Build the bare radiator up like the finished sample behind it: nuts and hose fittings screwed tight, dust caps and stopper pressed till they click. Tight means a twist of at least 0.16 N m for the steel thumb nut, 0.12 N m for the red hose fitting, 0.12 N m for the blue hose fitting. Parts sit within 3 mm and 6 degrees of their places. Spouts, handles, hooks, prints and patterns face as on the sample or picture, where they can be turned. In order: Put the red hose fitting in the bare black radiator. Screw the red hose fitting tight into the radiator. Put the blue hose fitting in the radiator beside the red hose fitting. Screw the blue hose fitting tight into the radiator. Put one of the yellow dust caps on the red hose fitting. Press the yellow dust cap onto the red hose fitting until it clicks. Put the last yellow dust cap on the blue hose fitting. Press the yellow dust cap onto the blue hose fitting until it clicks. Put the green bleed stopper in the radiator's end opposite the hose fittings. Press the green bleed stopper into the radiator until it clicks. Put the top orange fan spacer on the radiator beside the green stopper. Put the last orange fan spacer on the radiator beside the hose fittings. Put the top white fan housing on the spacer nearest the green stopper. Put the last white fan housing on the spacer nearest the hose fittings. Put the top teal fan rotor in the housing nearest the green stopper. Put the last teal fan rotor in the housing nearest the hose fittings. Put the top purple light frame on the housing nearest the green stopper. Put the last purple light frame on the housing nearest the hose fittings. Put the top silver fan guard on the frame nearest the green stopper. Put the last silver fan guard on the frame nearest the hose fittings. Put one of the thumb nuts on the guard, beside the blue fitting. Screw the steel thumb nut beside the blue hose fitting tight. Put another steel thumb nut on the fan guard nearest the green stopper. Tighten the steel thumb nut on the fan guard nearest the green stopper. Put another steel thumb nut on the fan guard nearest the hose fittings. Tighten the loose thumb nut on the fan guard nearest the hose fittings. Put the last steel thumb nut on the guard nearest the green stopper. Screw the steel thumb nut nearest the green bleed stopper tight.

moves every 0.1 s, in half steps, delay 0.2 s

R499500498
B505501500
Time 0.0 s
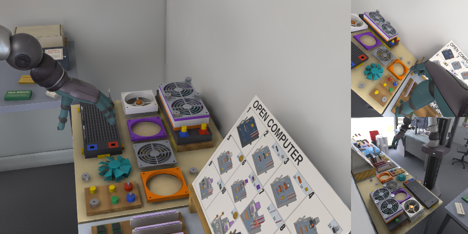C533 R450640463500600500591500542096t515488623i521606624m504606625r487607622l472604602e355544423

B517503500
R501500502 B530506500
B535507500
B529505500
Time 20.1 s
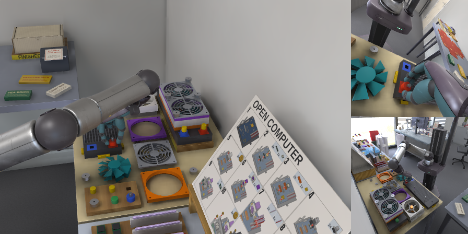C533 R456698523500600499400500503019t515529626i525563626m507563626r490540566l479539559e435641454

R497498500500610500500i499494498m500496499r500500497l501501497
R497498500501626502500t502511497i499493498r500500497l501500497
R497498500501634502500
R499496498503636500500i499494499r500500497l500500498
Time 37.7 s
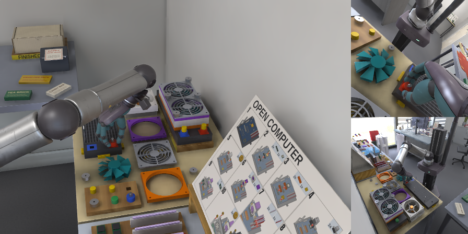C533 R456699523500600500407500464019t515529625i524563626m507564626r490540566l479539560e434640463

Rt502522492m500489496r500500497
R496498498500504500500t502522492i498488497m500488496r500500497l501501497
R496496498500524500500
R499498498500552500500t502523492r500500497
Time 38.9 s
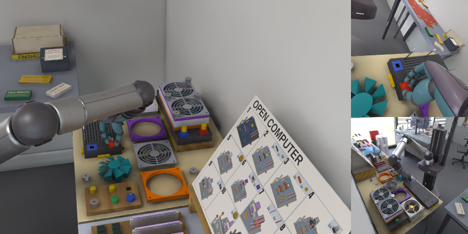C533 R456699522500600499418500557017t515531624i523563625m506563625r490541557l479541552e427630444

R500498500502638499500r499501499
R500498500502638499500
R500498500500638497500
R500500500500632497500
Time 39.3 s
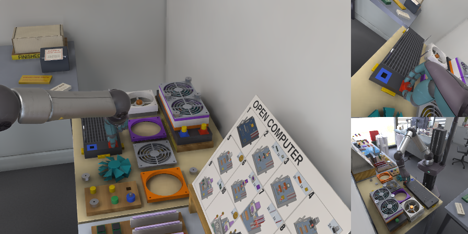C533 R456699522499600499481501598017t515531624i523562625m506563625r490542556l478541551e410615436

R502498499500614497500
R502498499500592497500
R502498499502578499500e428474580
R502498499502570499500
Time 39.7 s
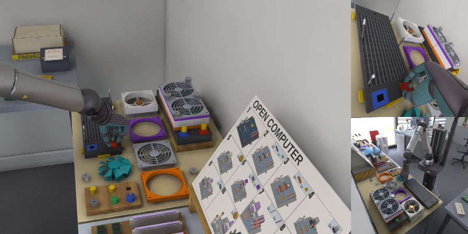C533 R456699523499600499558501581017t515531624i523562625m506563625r489542556l478542551e389600449

R502498499500568500500e454490559
R500498500499566498500
R502498499499568498500
R502498499499570498500
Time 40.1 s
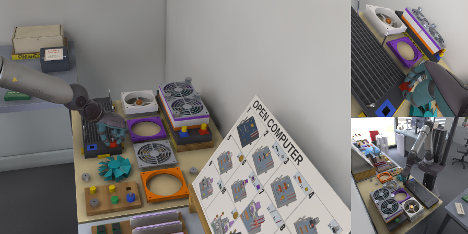C533 R456699523499600500583501556017t515531624i523562625m506563625r489542556l478542551e378597461

R502498499500584500500
R502498499500598497500
R502498499500614497500
R502498499500624497500
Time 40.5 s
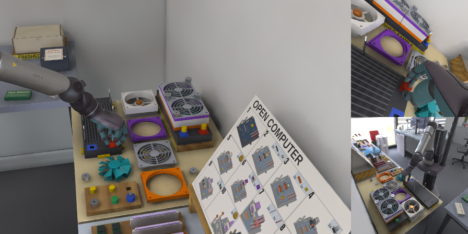C533 R456699523499600500598501520017t515531624i523562625m506563625r489542556l478542551e374596469

R502498496499632498500
R500498497500636500500
R500498497500638500500
R498498497500638500500
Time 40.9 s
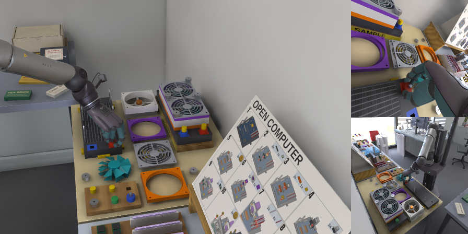C533 R456699523500600500585500447017t515530624i523562625m506563625r489542556l478542551e377600481

R498498497500626500500
R498498497500606503500
R497498500501576502500t508524491i499491496r500501500
R497498500
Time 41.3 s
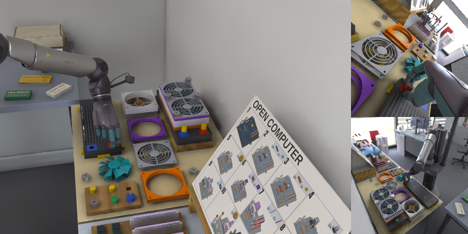C533 R457699523501600500526499403016t510531623i523561625m506564625r489542556l478542551e385608495

Rt512523492m499487495
R497498500501506502500
hold
Rt513523492m499486494
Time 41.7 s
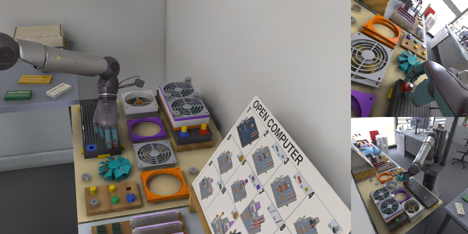C533 R456699523501600500502500400016t509532623i525561624m507565625r490543556l478542551e390612500

Rt509516495i498494498m499490496
Rt501505499i499498499m500497499
R499498498t498499500i500501500m500501500
Rt498496500i500503500m500503500
Rt499494500i500505500m500504500
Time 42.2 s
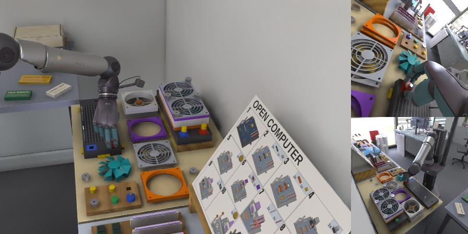C533 R456699523500600500501500400017t511532623i525562625m506565626r490543556l478542551e390612500

Rt503490500i500510500m500508499r500500503l500499504
Rt504493501i499509501m500505500r500498506l500499503
Rt504496501i499505501m500502500r500499504l501498506
R500496497t503499500r500498505l501499504
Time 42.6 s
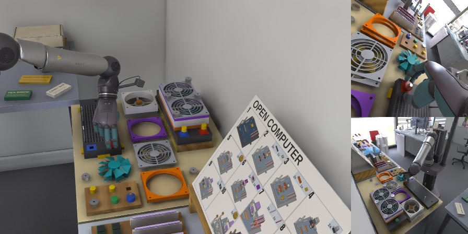C533 R456699523500600500501500400032t511524624i525570625m507572625r490543558l478541553e390612500

R499484496t502500500r500498504l500500503
R499468496500498500500l500500502
R500456490500486500500r500500502
R505452481500474500500
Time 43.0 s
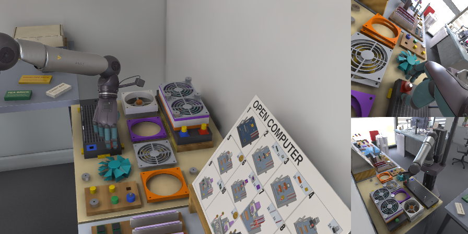C533 R456698523500600500501500400036t514521624i524573626m506573626r490540564l478540558e390612500

R512464460500462500500l501500501
R519476440500456500500r500500501
R524492423500452500500
R526498416500450500500
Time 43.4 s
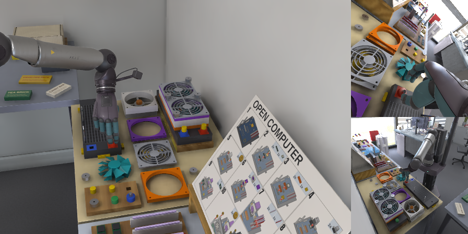C533 R458691519500600500515500401036t515521624i524573626m506573626r490540566l479539559e387609496

R526502413500450500500
R525504412500450500500
R527504411500450500500
R527504411502450499500
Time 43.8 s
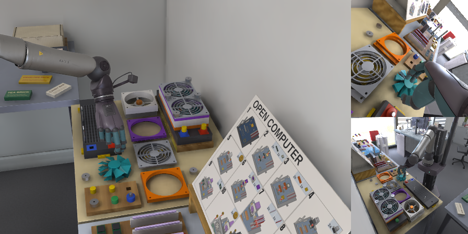C533 R462691508500600500539500408036t515521624i524573626m506573626r490540566l479539560e382603486

R527504411502450499500
R527504411500450497500
R527504411499450498500
R527504411499450498500
